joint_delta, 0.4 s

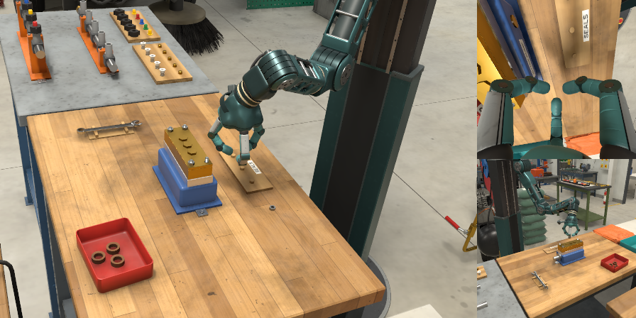R joints 1 23 92 -38 -101 -121, 505 -76 110, -5 1 -100, -27 96 2, 24, tips 0 -21 136, 17 10 136, -18 10 137. Torso joints 809. Base. Camera 1417 469 807, -72 -43 -55, -56 82 9

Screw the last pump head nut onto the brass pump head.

R384465431479502696501t500500500i500500500m500500500 B500500500
